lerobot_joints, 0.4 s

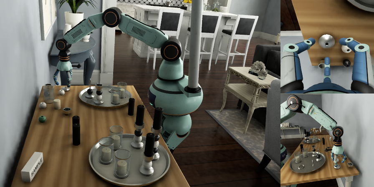R joints 20 55 67 3 51 -82, 578 -215 51, 0 0 -100, 50 87 0, 73, tips 0 -45 147, 38 22 147, -38 22 147. Torso joints 280. Base. Camera 488 1328 650, -24 -89 -39, -97 22 9
{"j1.pos": 19.7, "j2.pos": 54.6, "j3.pos": 67.1, "j4.pos": 3.3, "j5.pos": 51.4, "j6.pos": -81.7, "grip.pos": 51, "thumb_x.pos": 0.0, "thumb_y.pos": -44.8, "thumb_z.pos": 146.7, "index_x.pos": 38.5, "index_y.pos": 22.3, "index_z.pos": 146.6, "middle_x.pos": -38.5, "middle_y.pos": 22.1, "middle_z.pos": 146.5, "t1.pos": 279.9, "forward.pos": 0.0, "left.pos": 0.0, "turn_left.pos": 0.0}

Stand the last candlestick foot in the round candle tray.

{"j1.pos": 19.6, "j2.pos": 57.2, "j3.pos": 66.4, "j4.pos": 3.4, "j5.pos": 49.4, "j6.pos": -82.3, "grip.pos": 52, "thumb_x.pos": 0.0, "thumb_y.pos": -45.1, "thumb_z.pos": 146.8, "index_x.pos": 38.0, "index_y.pos": 22.1, "index_z.pos": 146.6, "middle_x.pos": -38.5, "middle_y.pos": 22.2, "middle_z.pos": 146.5, "t1.pos": 279.9, "forward.pos": -0.2, "left.pos": 0.2, "turn_left.pos": 0.0}
